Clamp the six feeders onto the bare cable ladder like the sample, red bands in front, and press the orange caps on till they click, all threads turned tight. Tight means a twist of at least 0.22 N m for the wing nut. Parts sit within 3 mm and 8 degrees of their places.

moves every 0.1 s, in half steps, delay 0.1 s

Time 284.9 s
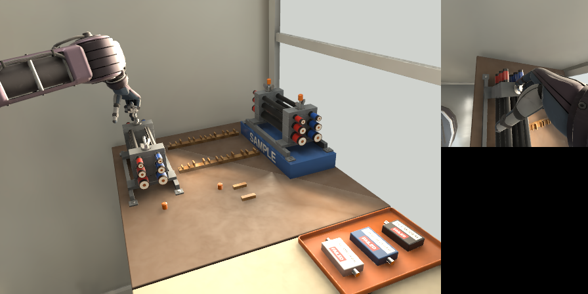C527 R418594496491596472531530590058t513490603i513584605m505536562r492534555l482532550e432533423

R533502499500484500500i499507497e511520488
R530500489499484498500e513512486
R526502482499484498500i498504498e517506480
R521502477500486500500e520500475
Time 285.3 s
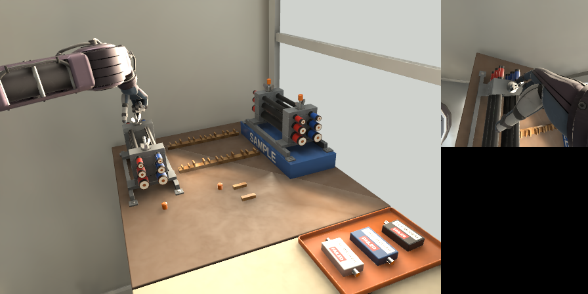C527 R424594496494596471520529593061t513490603i514591603m505536562r492534555l482532550e434537421

R513500473500486500500
R504500472500486500500i498498501
R496500472500484500500i498497501
R487500477500484500500i498494502
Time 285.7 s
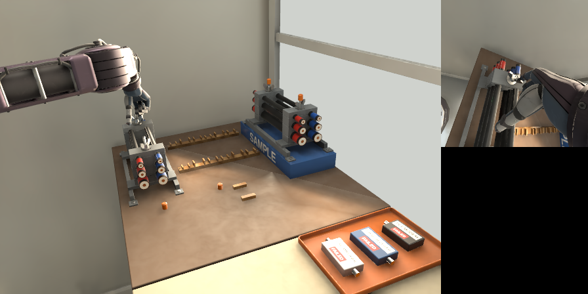C527 R426594491497596471511529595064t513490603i512596601m505536562r492534555l482532550e437537417

R482500480500484500500i500492503
R476500490500484500500i501492503
R472500498498484501500i502492503
R471500506498482501500i503493503
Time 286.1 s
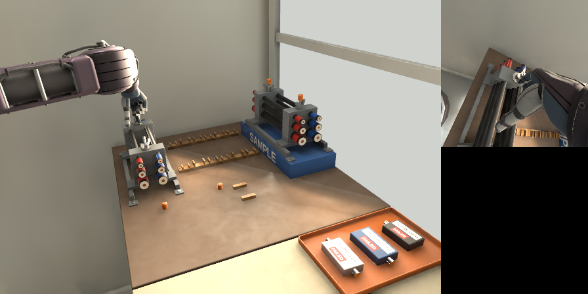C527 R425594489500596471501529596061t513490603i508590602m505536562r492534555l482532550e439537414

R471500515498482501500i503495502
R479500521500482500500i504495502
R489500526500482500500
R498500530500482500500i504500501
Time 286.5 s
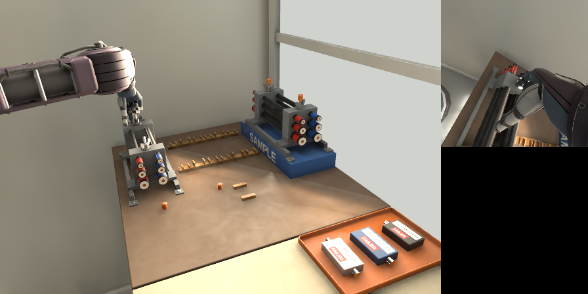C527 R422594491504596471491529595056t513490603i511580606m505536562r492534555l482532550e437538416

R506500529500482500500
R515500525500482500500i503503499
R522500519500484500500i501504499
R527500513500490500500i500506498
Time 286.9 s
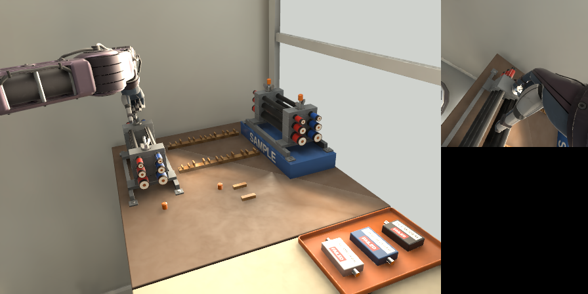C527 R424594496507596471479529593055t513490603i516578607m505536562r492534555l482532550e434540421

R528500504i499504499
R527500494i498502499
R525500486
R521500479i496497501
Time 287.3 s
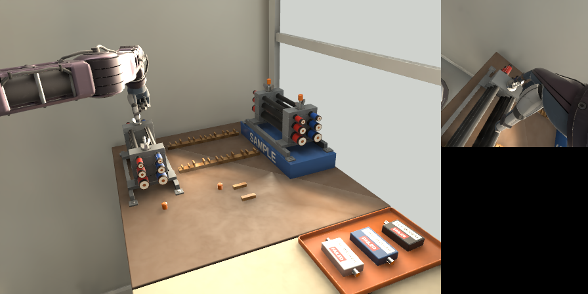C527 R428595496507596472476529593059t513490603i518586605m505536562r492534555l482532550e433541422

R513500473i496494502
R504498470i496491502
R496498470i496490502e519490478
R486500473i497489502e515488481
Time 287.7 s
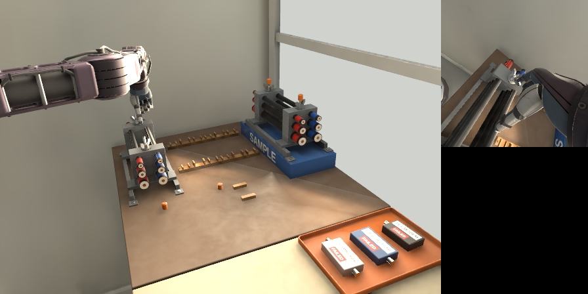C527 R430594492508596472476529593060t513490603i513588604m505536562r492534555l482532550e437541418

R477500478i499491502
R471500487i501491502
R470498496i501493502
R471500506i501496501
